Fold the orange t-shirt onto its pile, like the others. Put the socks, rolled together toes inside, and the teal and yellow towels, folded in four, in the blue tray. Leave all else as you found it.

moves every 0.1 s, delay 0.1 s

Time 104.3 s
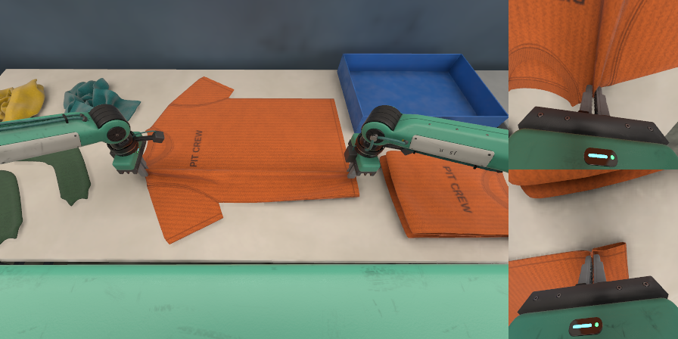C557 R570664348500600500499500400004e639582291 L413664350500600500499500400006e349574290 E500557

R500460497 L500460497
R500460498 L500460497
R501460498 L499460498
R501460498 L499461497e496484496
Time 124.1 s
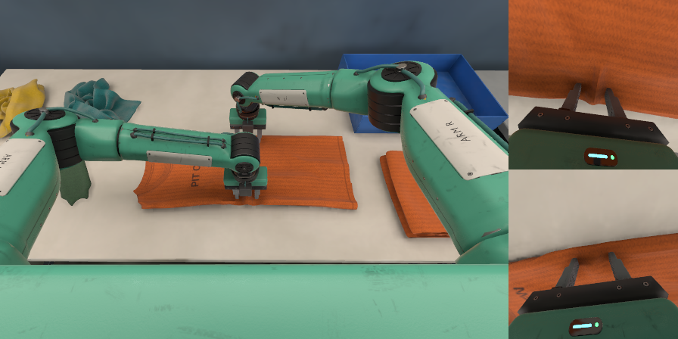C557 R492670386500600500600500499057e561579335 L491671332500600500600500498047e400594325 E500557

R501503498500500500490
hold
R501503498500500500490 L500503499500500500490
R501503498500500500490 L500503499500500500490
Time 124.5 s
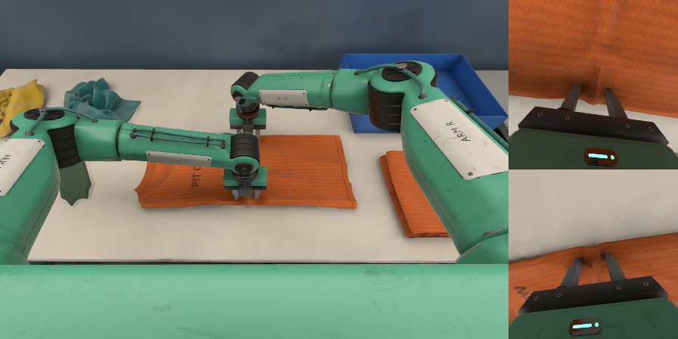C557 R492670386500600500600500499047e561579335 L491671332500600501600500498049e400594325 E500557

R501503499500500499494 L499503499500500500490
L499503499500500500492
hold
hold
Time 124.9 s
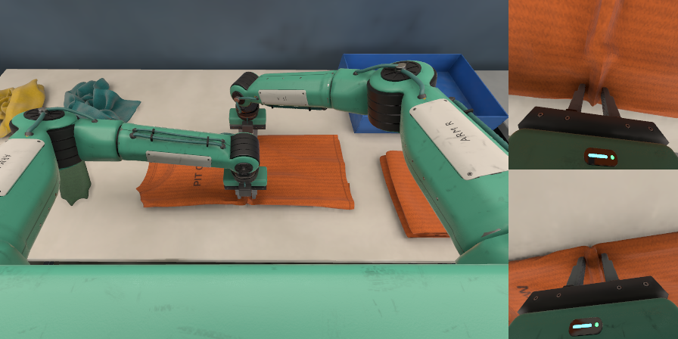C557 R492670386501600500600499498032e560579335 L491671332500600501600500498032e400594325 E500557

R501503498500500500490 L500503499499500500490
R501503498500500500490 L500503499499500500490
R501503498500500500492 L499503499500499500492
hold
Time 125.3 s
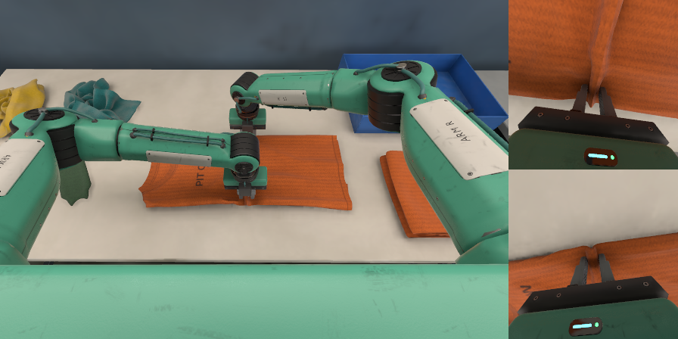C557 R492670386500600500600500498023e560578335 L491671332500600500600500498022e400594325 E500557

hold
L500503499
R501503499500500500492 L500503499500500501492
R502503499500500500492 L500503499500500501492
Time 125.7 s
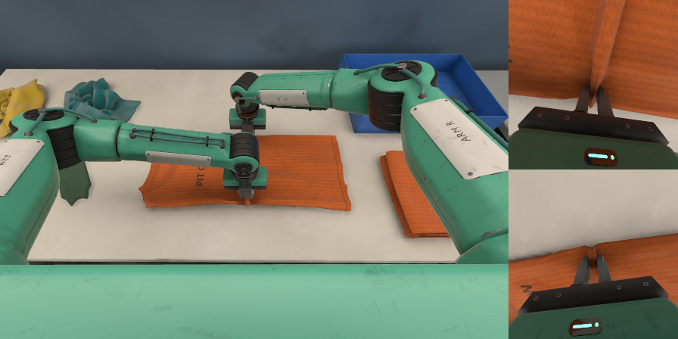C557 R491670386500600501600500498016e561578335 L491671332501600500600499499015e400595325 E500557

hold
hold
hold
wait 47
R498496499 L496496498e496493501
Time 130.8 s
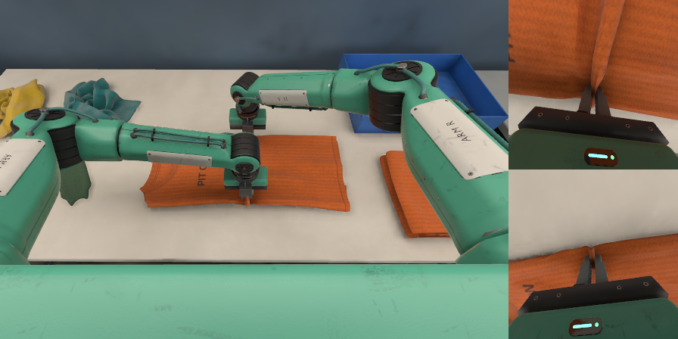C557 R491670386500600501600500499008e561579335 L491671332500600500600500499009e401595325 E500557

R494488499 L492488498e492491500
R491483499 L491483498e489491499
R490480499 L490481498e488489499
R485476499 L485477498e483485498
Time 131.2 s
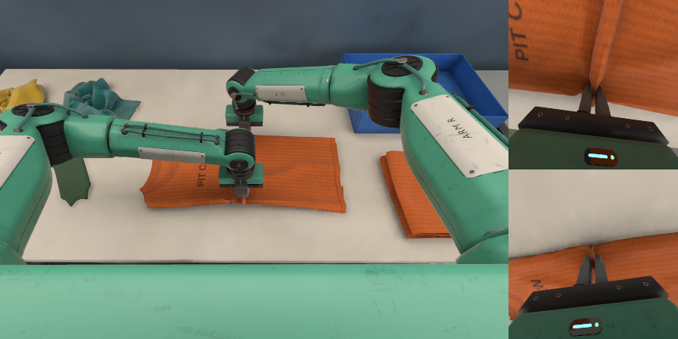C557 R489665386500600500600500498008e560576335 L488666331500600500600500499008e398592324 E500557

R479473499 L478473499
R475471499 L475471499
R474471499 L475472499
R475471499 L475472499
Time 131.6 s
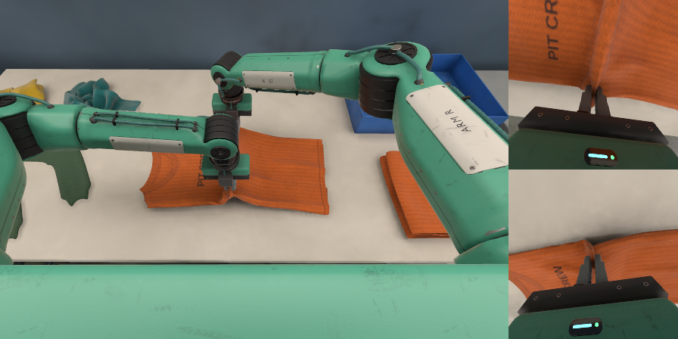C557 R479654386500600501600500498008e554571336 L478655331500600500600500499008e388585323 E500557

R475471499 L475471499
R476472499 L476471499
R476471500 L476472499e476480488
R476471499 L476472499
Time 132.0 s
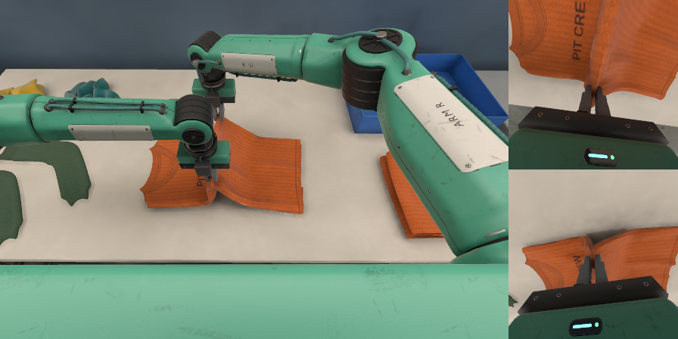C557 R468642386500600500600500498008e545566335 L467642331500600500600500499008e377577318 E500557

R475471499 L476471499500500500500
R475472499 L476471499
R476472499 L475472499
R476471499 L476472499
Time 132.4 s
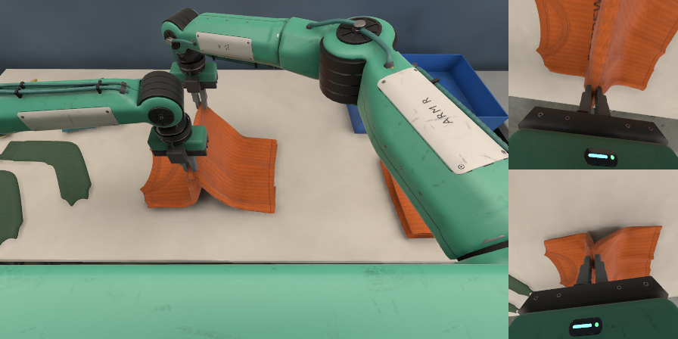C557 R457630386500600500600500498008e534561334 L456630331500600500600500499008e367569311 E500557

R478470499 L478471499
R488469499 L488468499
R500466499 L499466498
R507465499 L506465498e502482504
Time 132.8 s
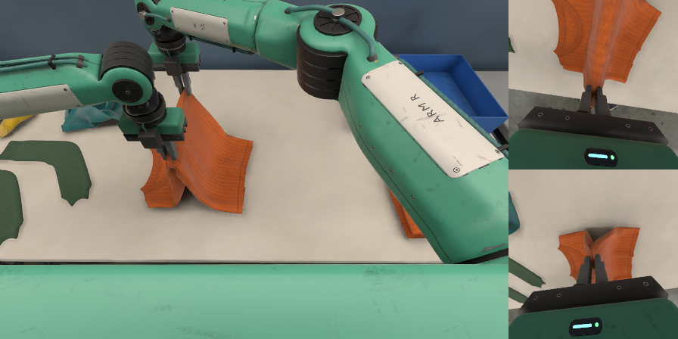C557 R450617386501600500600499498008e525556331 L449617332500600500600500499008e361563305 E500557

R507465499 L507465498
R504464497 L505464498
R503464497 L503465498
R504464498 L503465498
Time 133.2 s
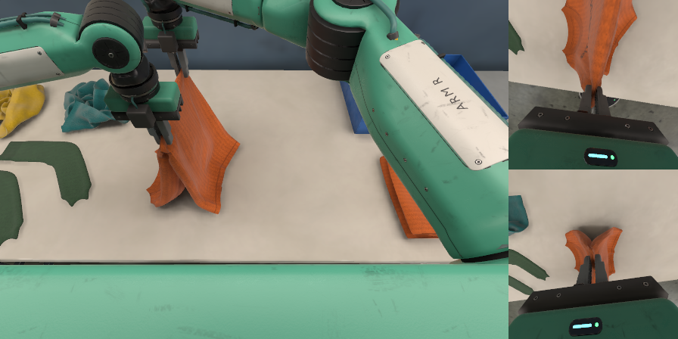C557 R451602386500600501600500498008e527547331 L450603331500600500600500499008e361556306 E500557

R505465498 L505465498
R505465498 L506465498e505482503
R506465498 L505465498e505481502
R505465498 L504464498500500500500
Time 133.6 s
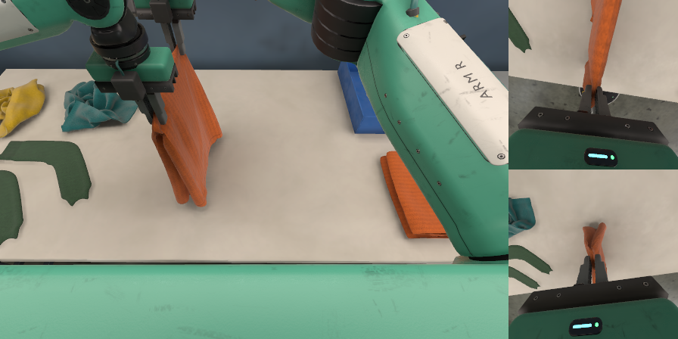C557 R453587386500600501600500498008e527539330 L452587331500600500600500499008e363548307 E500557

R504464498 L504464498
R504465498 L504465498
R505467498 L505467498
R504479498 L504479498
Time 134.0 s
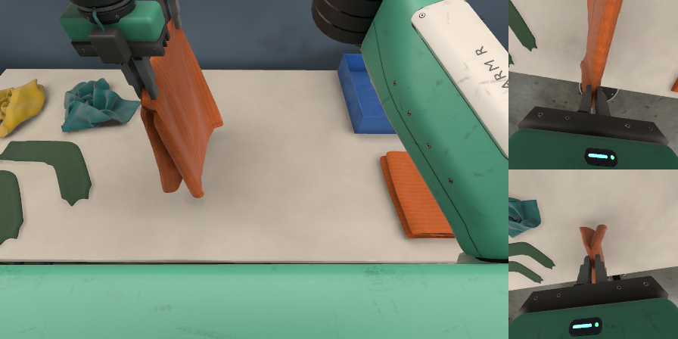C557 R454572386500600500600500498008e526532327 L453573331500600500600500499008e366541308 E500557

hold
R501500498
hold
hold
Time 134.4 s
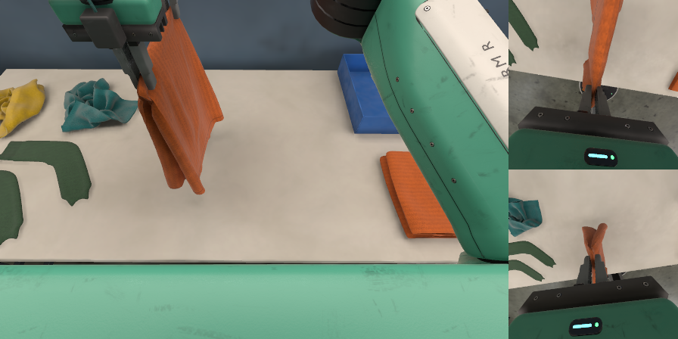C557 R454569385500600500600500498008e525530326 L454569331500600500600500499008e367538309 E500557

hold
R503498498 L503499498
R504498498 L503499498
hold
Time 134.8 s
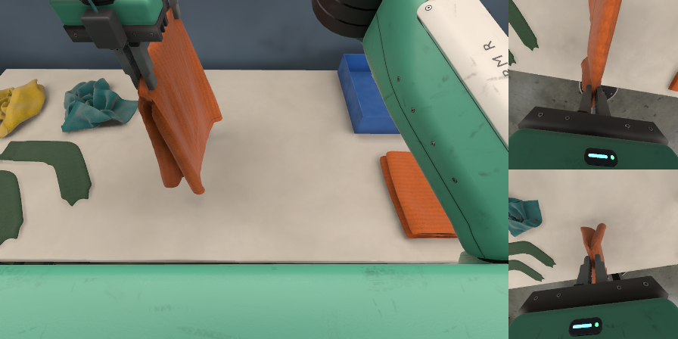C557 R455568385500600500600500498008e526530327 L454569330500600500600500499008e367538309 E500557

hold
hold
hold
hold
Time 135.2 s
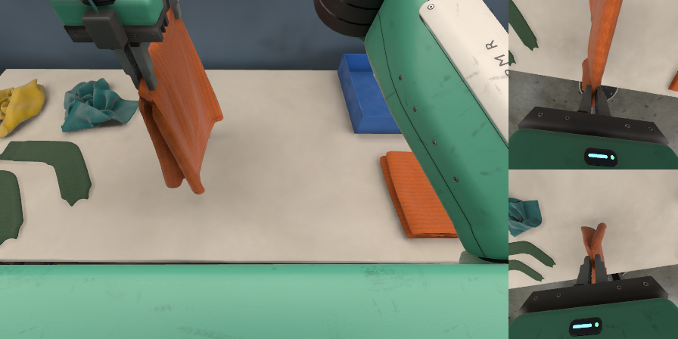C557 R455568385500600500600500498008e526530327 L454569330500600500600500499008e367538309 E500557

hold
hold
hold
R506499498500503500500 L500498498500503500500
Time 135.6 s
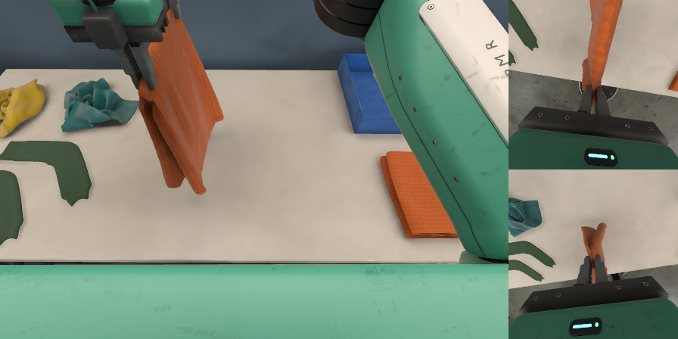C557 R455568385500600500600500498008e526530327 L454569330500600500600500499008e367538309 E500557

R511499498500506500500 L498498498500507500500
R516498497500510500500 L496498498500511500500e494496493
R520498496500513500500e521495504 L494498499500514500500e492491490
R524498494500516500500 L492498500501516500500e492497491
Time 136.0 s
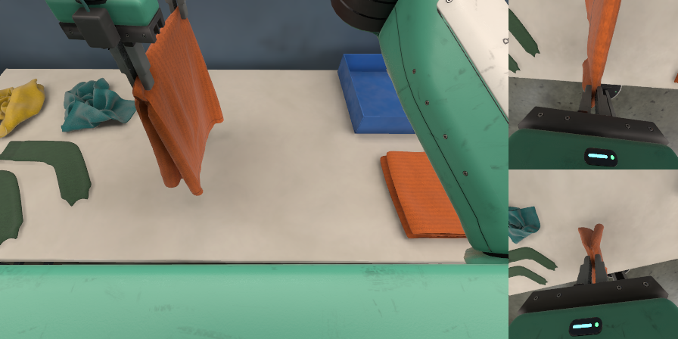C557 R460568385501600500599499487008e531529328 L452569330500600500599500486008e366537308 E500557

R526497493500518500500 L492498501501517500500e494504495
R526498492500519500500 L492498503500518500500e495507497
R526497491500519500500 L492498504500519500500e496505497
R525498490499518500500 L493498505500519501500
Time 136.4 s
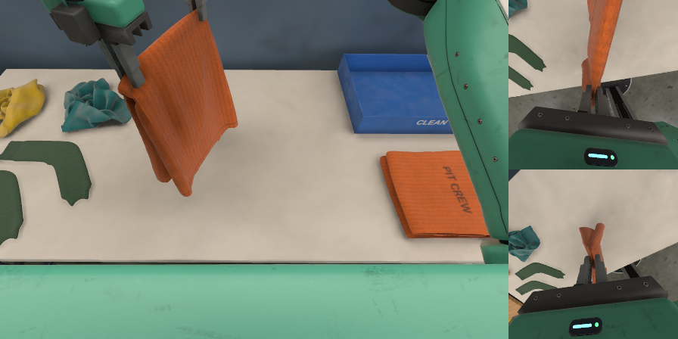C557 R470568382501600501592500461008e545526330 L448569332501600500592500461008e363537305 E500557

R524498489499518500500 L493497505500518501500e497500497
R524498487500518500500 L494498506501518500500e497496495
R523497486500519500500 L495498508501518500500e498498497
R522497485500519500500 L496497509500519500500e500502501
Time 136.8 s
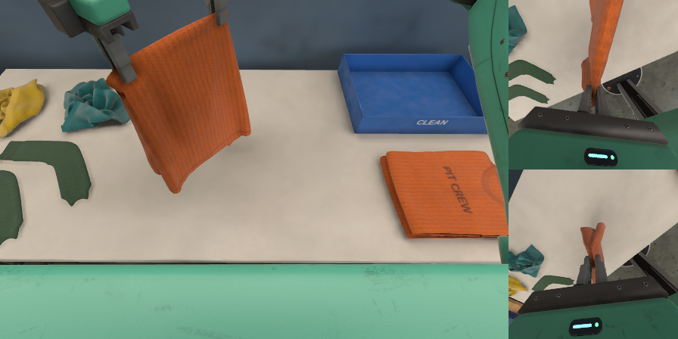C557 R480567377501600500578500438008e558523330 L445568335500600500578500437008e361537303 E500557

R522498485500518500500 L496497510500519500500
R521498485500518500500 L497498511501518500500
R519497484500519500500 L498498511501518501500e503497502
R518497483500518500500 L499498511500519501500e503492501
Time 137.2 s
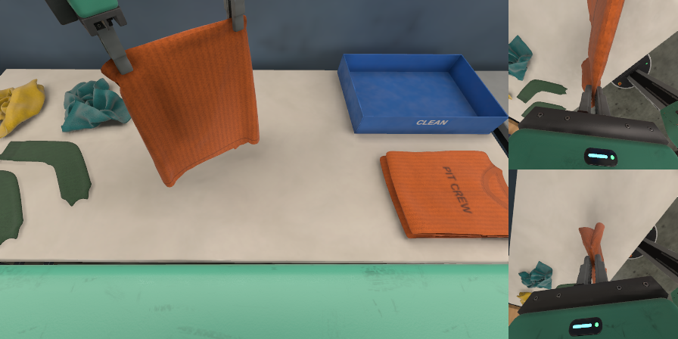C557 R488567371500600500558500418008e569520328 L443568340501600500558500418008e361539303 E500557

R518497481499518500500 L500497512500519500500e504495503
R517498481499518500500 L502498513501518500500e506499506
R515498481500519500500 L503499514501518500500
R514498481500519500500 L503498515500518500500
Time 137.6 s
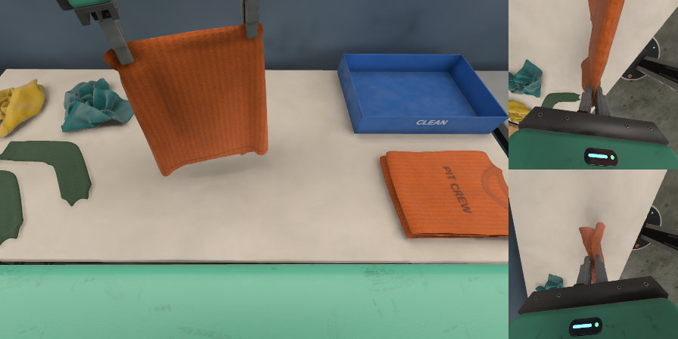C557 R495566364500600500533500406008e579517325 L443567346500600500533500405008e362536304 E500557

R513497481500518500500 L504497515500519500500
R512497480500518499500e512490491 L506497514501519500500
R511498479500519499500e511490491 L507498514501518501500e511495509
R509498479500518500500e510492492 L508498515501518501500e512489508
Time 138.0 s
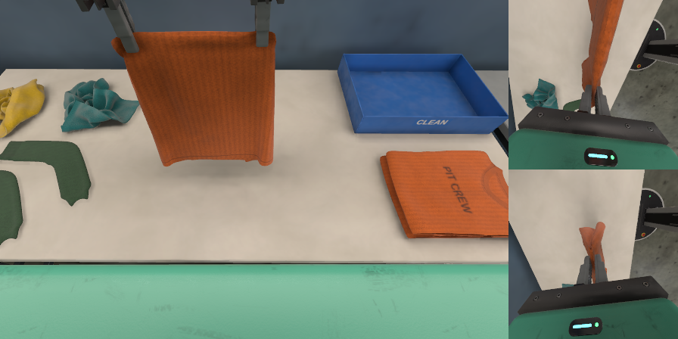C557 R500566356500600500505500400007e586513321 L445567353501600500505500400008e366537308 E500557

R508498480499518500500e509493493 L510497515501518500500e513492509
R506498480499519500500 L511497515501518500500e513499511
R505498481500519500500 L511498515500519500500e515501513
R504497481500518500500 L512498514500519500500e516501513
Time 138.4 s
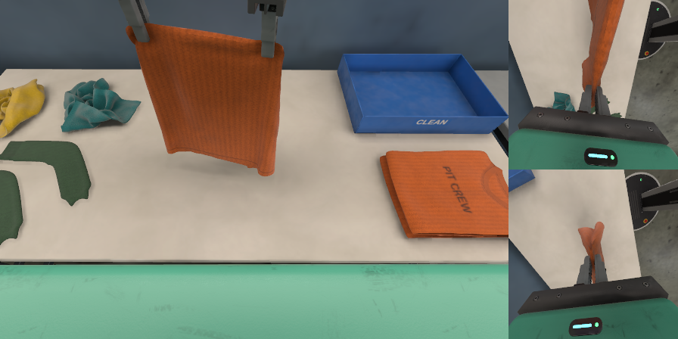C557 R502565348500600500477500403007e590509318 L449566360500600500478500403008e371534312 E500557

R503497480500518500500 L514498514501518500500e517500513
R502498480500518500500 L516498513501518500500
R501498481500518500500 L516498513501519500500
R499498483500519500500 L517498513501519500500
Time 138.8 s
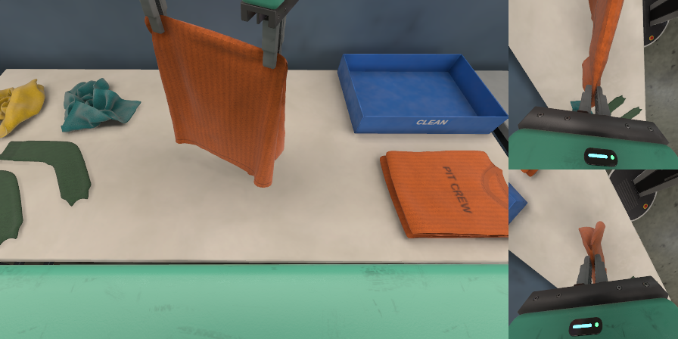C557 R503565340500600500452500412007e592505314 L455566367501600500451500413008e378534317 E500557

R498498483500519499500 L518498512500518500500
R497498484499518500500 L519498511500518500500
R496498484499518500500 L520497510501518500500
R496498485500518500500 L521497509501518500500
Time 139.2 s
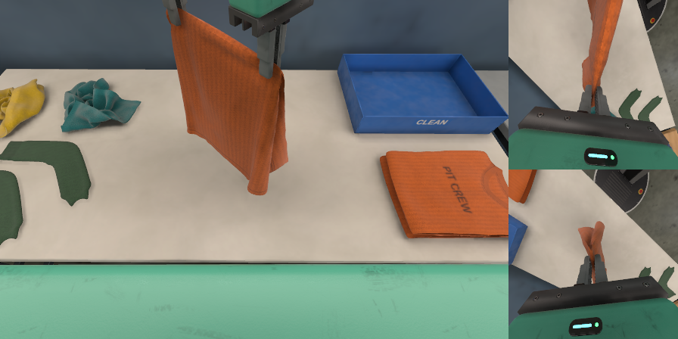C557 R502565333499600499430499429007e592501311 L463565372501600499429500429008e386535322 E500557

R495497486500518500500e493487493 L521498508501518500500e522497510
R494497487500519500500 L522498507501519500500
R493498488500519499500 L523498507501519500500
R492498489500518500500 L524498506500518500500e525494508
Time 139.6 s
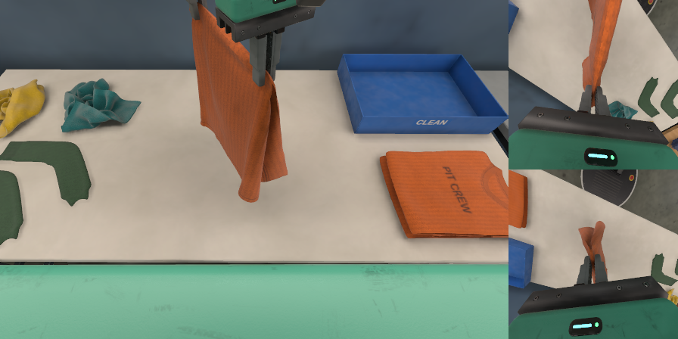C557 R499564328500600500412500452007e589495307 L472565376500600500412500452008e395534326 E500557

R492498490500518500500 L524498505500518500500e524488505
R491498491500518500500 L525497503501518500500e523491505
R491498492500518500500 L524497501501518500500e523497506
R491498494500517500500 L523498501501517500500
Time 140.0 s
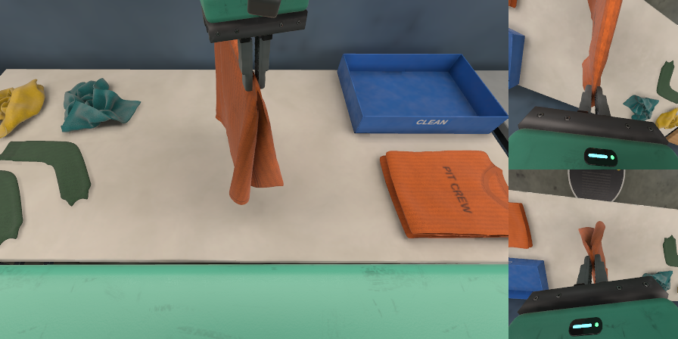C557 R495564324500600500403500477007e585490305 L483565378500600499403500477008e405530329 E500557

R492498496500515500500 L520498500501515500500
R494498497500512500500 L517498499501513500500
R495499497500509500500 L513499499500510500500
R497499498500506500500 L508499499
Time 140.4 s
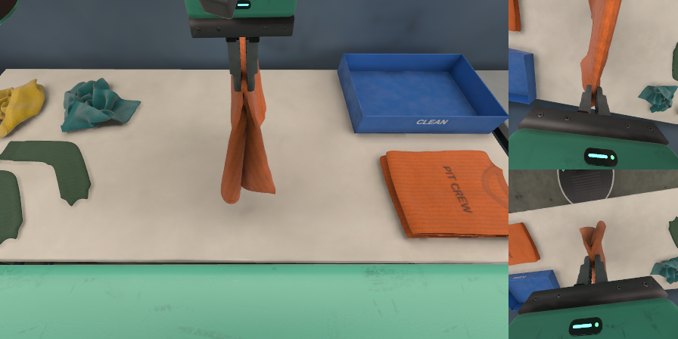C557 R492563323500600500400500498007e581487302 L491564379500600500400500499008e413530331 E500557

hold
hold
hold
hold
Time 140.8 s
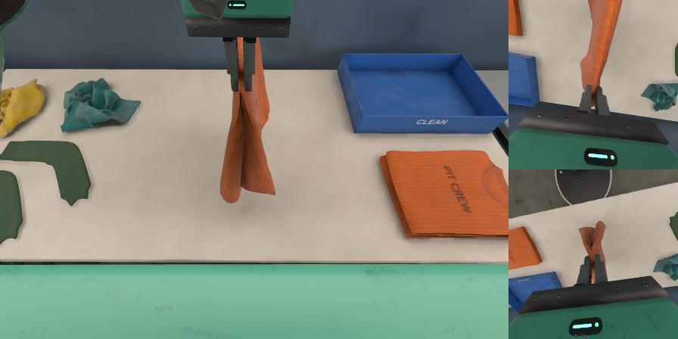C557 R492563323500600500400500501007e580486302 L492564379500600499400500501008e415530331 E500557

B500498500
R500499498 B499493500
B499485500
B498477500
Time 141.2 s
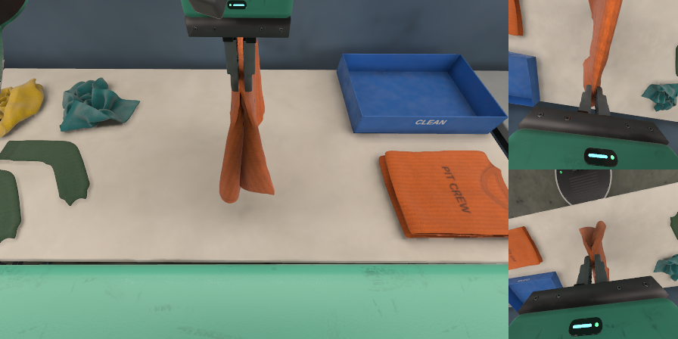C557 R492563323500600500400500501007e580486302 L492564379500600499400500501008e415530331 E500557

L505499498500501500500 B498471499
B497464499
B496457499
B496451500
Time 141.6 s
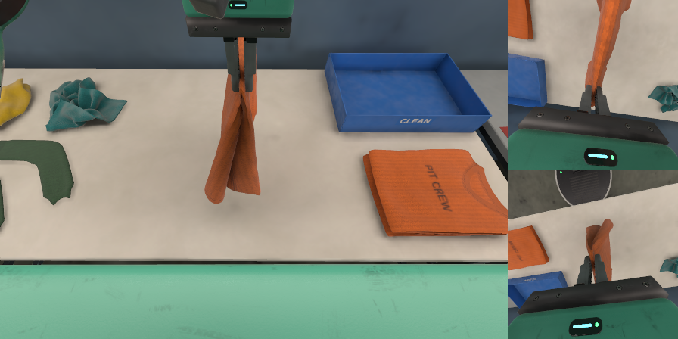C557 R492563323500600500400500501007e578486302 L492564379500600499400500502008e413530331 E500557

B496447499
B495442499
B494438499
B494434499
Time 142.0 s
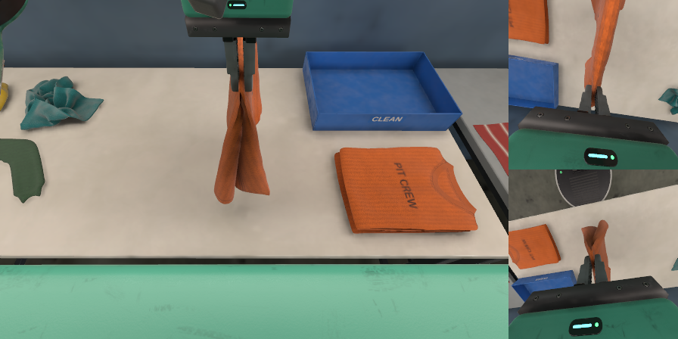C557 R492563323500600500400500501007e577486302 L492564379500600499400500502008e412530331 E500557

B494432499
B494430499
B494428499
B494428499
